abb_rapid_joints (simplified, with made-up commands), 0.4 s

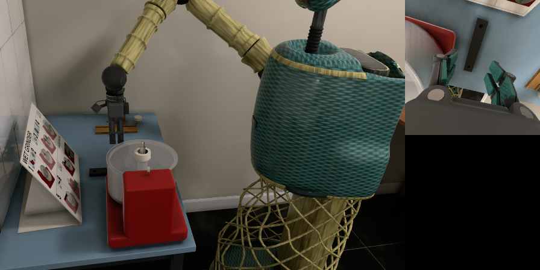R joints 126 24 40 108 -61 -53 -130, 705 -92 177, -1 1 -100, 14 -99 -1, 68. Torso joints 609. Base. Camera 563 1140 861, -14 -87 -47, -99 10 9
MoveAbsJ [126.4,24.5,40.3,107.7,-61.0,-53.3,-129.7], v10, fine, tool0;
g_MoveTo 67.7;
Set_torso [609.4];
Set_base [0.0,0.0,0.0];

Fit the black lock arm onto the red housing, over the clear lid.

MoveAbsJ [119.9,22.0,36.9,106.6,-67.1,-46.6,-126.5], v300, fine, tool0;
Set_base [0.1,0.0,0.0];
